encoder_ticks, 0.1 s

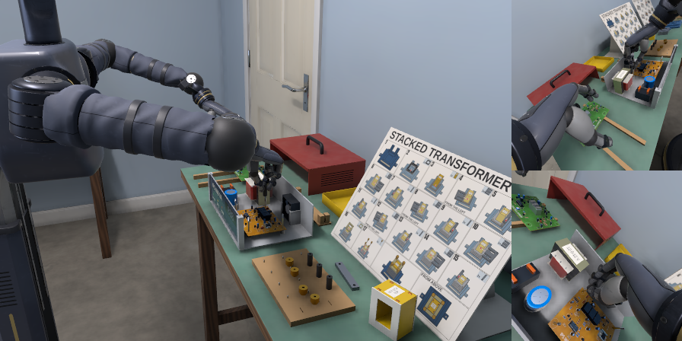R joints 81 26 -100 106 39 -60 71, 531 15 907, 6 4 -100, 90 43 7, 3, tips 15 36 124, 24 54 126, 6 54 125, -10 42 58, -22 41 52. L joints 99 83 -117 109 125 -33 -24, 467 299 953, -8 -39 -92, -86 50 -14, 86, tips 15 4 124, 24 -97 125, 6 -97 125, -10 -40 66, -22 -39 59. Torso joints 707. Base. Camera 244 -1076 1397, 22 90 -37, 97 -24 -2
2968,2339,915,3256,2495,1363,2858,3,15,36,124,24,54,126,6,54,125,-10,42,58,-22,41,52,3176,2996,713,3289,3467,1677,1773,86,15,4,124,24,-97,125,6,-97,125,-10,-40,66,-22,-39,59,707,0,0,2048

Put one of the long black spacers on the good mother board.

2959,2338,913,3250,2487,1367,2860,0,16,43,122,23,49,124,6,51,124,-10,41,59,-21,41,53,3176,2996,713,3289,3467,1677,1773,86,15,4,124,24,-97,125,6,-97,125,-10,-40,66,-21,-39,59,707,0,0,2048
